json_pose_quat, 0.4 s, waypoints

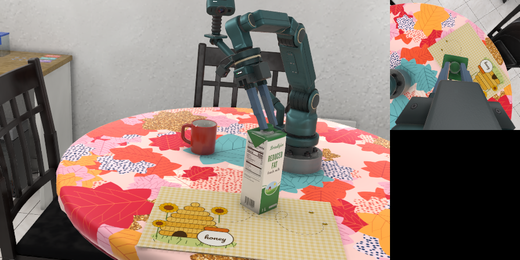R 295 135 222, -7 47 -88, 99 10 -2, 26. Camera 1133 880 586, -60 -72 -33, -78 62 5
{"arm": {"position": [0.295, 0.135, 0.222], "rotation": [0.190, -0.651, -0.718, -0.157], "gripper": 0.026}}

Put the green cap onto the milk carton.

{"arm": {"position": [0.295, 0.133, 0.219], "rotation": [0.187, -0.652, -0.719, -0.154], "gripper": 0.016}}
